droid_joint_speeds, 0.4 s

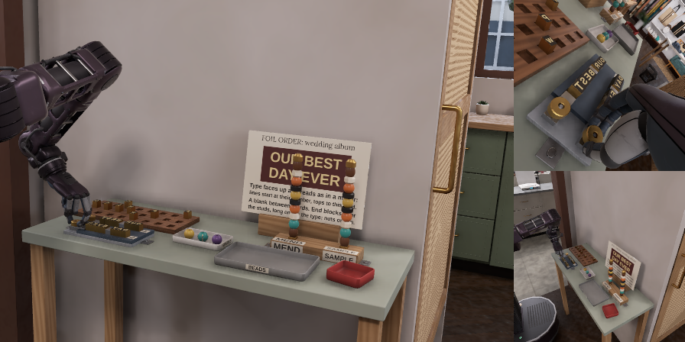R joints 105 -8 -133 102 -80 81 1, 392 -5 31, 0 0 -100, 16 -99 0, 17, tips 12 25 104, 20 54 105, 5 55 105, -8 34 49, -18 34 44. Torso joints 641. Base. Camera -551 -1042 462, 84 49 -21, 51 -86 5

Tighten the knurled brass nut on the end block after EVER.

[-0.13, 0.17, -0.09, -0.68, 1.20, -0.03, 0.92, 0.98, 0.002, 0.006, -0.002, -0.001, -0.002, -0.002, 0.000, -0.004, -0.002, -0.002, 0.002, -0.002, 0.000, 0.000, 0.000, -0.001, 0.000, 0.000, 0.000]
